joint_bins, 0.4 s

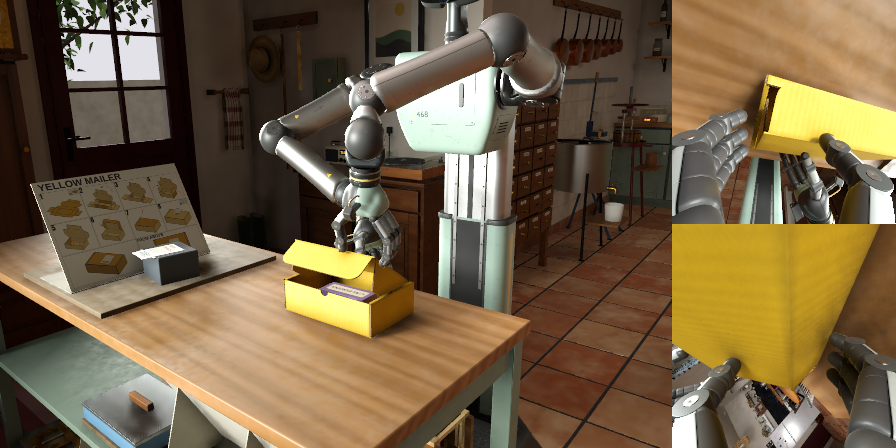R joints 65 37 -122 119 27 -47 -91, 484 15 79, 66 52 -54, -64 1 -77, 100, tips 0 -60 145, 23 58 147, 0 58 147, -23 58 147. L joints 107 11 -128 70 -60 37 -107, 609 90 177, -14 -12 -98, 20 -98 9, 82, tips 0 50 145, 23 -50 146, 0 -50 147, -23 -50 147. Torso joints 821. Base. Camera 1476 726 510, -75 -61 -25, -63 78 -3

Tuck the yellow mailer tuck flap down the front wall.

128 128 128 128 129 128 127 202 128 128 128 128 128 128 128 128 128 128 128 128 108 111 121 86 128 136 110 170 128 130 128 128 128 128 128 128 128 128 128 128 128 128 128 128
